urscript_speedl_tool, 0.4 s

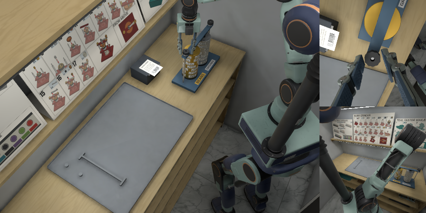R 120 998 1057, 0 100 0, 100 0 2, 38. Base. Camera 1252, 0 81 59, 100 0 0

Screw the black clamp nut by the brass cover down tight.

speedl(in_tool([0.000, 0.000, 0.001, 0.00, 0.00, -0.84]), a=5)
rq_move(184)
set_base([0.000, 0.000, 0.000])
